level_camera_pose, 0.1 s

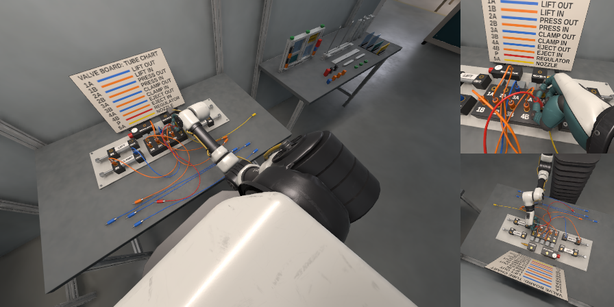R -278 609 495, -50 84 -23, -42 -1 91, 2, tips 17 34 106, 20 57 109, 7 45 63, -10 43 56, -22 42 51. Base. Head -45 60. Camera 695, 0 87 50, 100 0 0
R430652374450584477458499591002t500500500i500500500m500500500r500500500l500500500 B500500500 E500500

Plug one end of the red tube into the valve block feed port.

R430655374451584477458500591000t501510495i500489494m500501499
